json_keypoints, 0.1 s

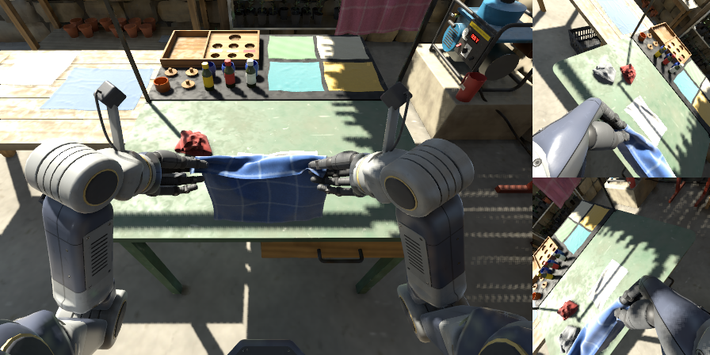R 441 -96 1107, 44 74 -51, 48 -67 -57, 0, tips 15 46 124, 22 52 126, 2 46 125, -13 47 121, -28 49 109. L 442 130 1106, 43 -74 -51, -48 -67 57, 0, tips 16 -43 125, 22 -52 126, 7 -50 127, -13 -47 121, -28 -49 109. Base. Head 0 52. Camera 108 0 1495, 61 0 -79, 0 -100 0
{"right": {"points": [388.9, -184.7, 1168.1, 436.4, -89.1, 1112.4, 445.9, -102.6, 1101.1], "thumb": [15.3, 45.6, 123.5], "index": [22.4, 52.1, 126.2], "middle": [2.4, 46.2, 125.3], "ring": [-12.9, 47.1, 121.4], "little": [-27.9, 48.9, 109.1]}, "left": {"points": [391.1, 219.0, 1167.9, 437.4, 122.9, 1112.0, 447.0, 136.3, 1100.6], "thumb": [15.9, -42.6, 125.2], "index": [22.0, -51.6, 126.1], "middle": [7.4, -49.8, 126.6], "ring": [-12.7, -46.9, 121.4], "little": [-27.9, -49.3, 108.8]}, "base": [0.0, 0.0, 0.000], "head": [0.000, 0.907]}

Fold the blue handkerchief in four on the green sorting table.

{"right": {"points": [388.7, -184.7, 1168.2, 436.2, -89.2, 1112.4, 445.7, -102.6, 1101.1], "thumb": [19.8, 77.1, 105.9], "index": [18.3, 28.6, 114.8], "middle": [4.7, 37.5, 119.9], "little": [-27.9, 48.8, 109.1]}, "left": {"points": [390.9, 219.0, 1167.9, 437.2, 122.9, 1112.1, 446.9, 136.4, 1100.6], "thumb": [20.1, -80.4, 105.1], "index": [18.9, -28.4, 115.0], "middle": [4.8, -37.1, 118.9], "ring": [-12.7, -46.8, 121.4], "little": [-27.8, -49.9, 109.2]}}
